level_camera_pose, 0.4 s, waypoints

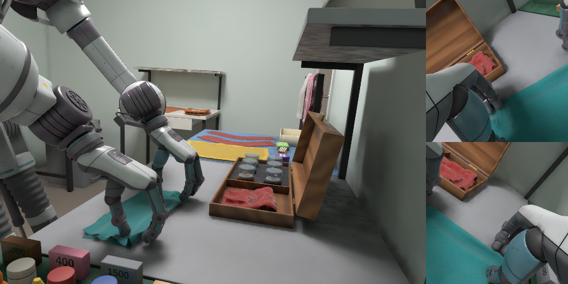R -129 292 522, 10 100 -1, 98 -10 -19, 31, tips 21 32 153, 30 83 154, 5 83 154. L -78 296 721, 0 100 -1, -96 0 28, 54, tips 17 -5 153, 30 -79 154, 6 -79 153. Camera 1096, 1 22 98, 100 -6 0
R468573380510600499598490481031t500500500i500500500m500500500 L481574430500600499404500528054t500500500i500500500m500500500

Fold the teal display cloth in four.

R468572380511599498598489481034t500497501i500501500 L481572430500600499404501528058t500503500i500499500m500498500
